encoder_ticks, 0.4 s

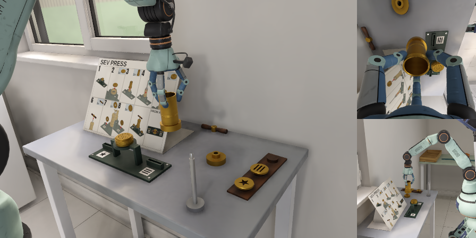R joints 2 23 94 0 54 -139, 508 -16 199, 2 -1 -100, -73 68 -2, 45, tips 0 -30 146, 26 15 146, -27 16 146. Torso joints 269. Base. Camera -165 -443 470, 79 47 -39, 48 -88 -8
2066,2305,3117,2044,2663,472,45,0,-30,146,26,15,146,-27,16,146,269,0,0,2048

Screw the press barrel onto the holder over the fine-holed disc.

1933,2228,3213,2015,2653,251,31,0,-9,137,1,1,133,0,-1,133,269,0,0,2048
